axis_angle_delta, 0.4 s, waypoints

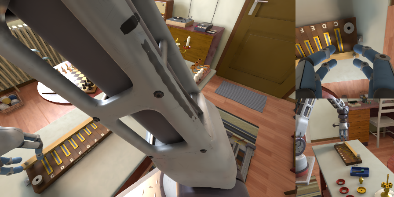R 643 402 92, 0 -1 -100, -16 99 -1, 37, tips 19 -27 147, 18 27 146, -18 27 147, -18 -27 147. Base. Camera 312 147 514, 60 -37 -71, -53 -85 0

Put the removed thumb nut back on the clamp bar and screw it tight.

position: -3.4 1.6 -0.2; rotation: 0.02 0.01 1.00 49.1; gripper: 3.8; thumb: 0.0 0.0 0.0; index: 0.0 0.1 0.0; middle: 0.0 0.0 0.0; ring: 0.0 -0.1 0.0
base: 0.0 0.0 0.0
